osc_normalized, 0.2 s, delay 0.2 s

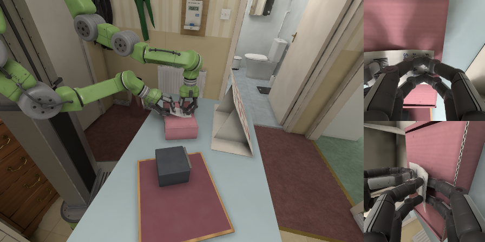R 474 -1 98, 79 2 -61, -61 -7 -79, 0, tips 19 -8 146, 18 8 146, -18 6 146, -18 -10 146. L 557 4 88, 1 0 -100, 100 3 1, 0, tips 19 2 145, 18 -7 145, -18 -5 145, -18 5 145. Base. Camera 428 -687 553, 12 79 -61, 99 -10 6

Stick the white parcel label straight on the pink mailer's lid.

[0.000, 0.000, 0.000, 0.000, 0.000, 0.000, 0.64, 0.000, -0.007, 0.003, 0.000, 0.022, 0.004, 0.000, 0.000, 0.000, 0.000, 0.000, 0.000, 0.000, 0.000, 0.000, 0.000, 0.000, 0.000, 1.00, 0.000, 0.000, 0.000, 0.000, 0.000, 0.000, 0.000, 0.000, 0.000, 0.000, 0.000, 0.000, 0.000, 0.000, 0.000]
